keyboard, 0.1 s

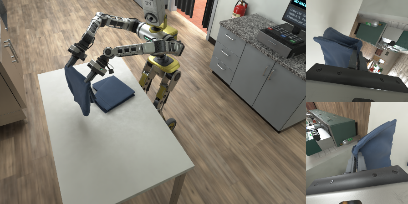R -500 821 1103, -53 58 -62, 41 81 42, 7. L -357 821 960, -61 59 -54, -41 -81 -42, 5. Base. Camera 1937, 2 72 70, 100 -3 0

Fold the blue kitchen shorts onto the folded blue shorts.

R> a4 f5 s4 L> a4 f4 s5 x5
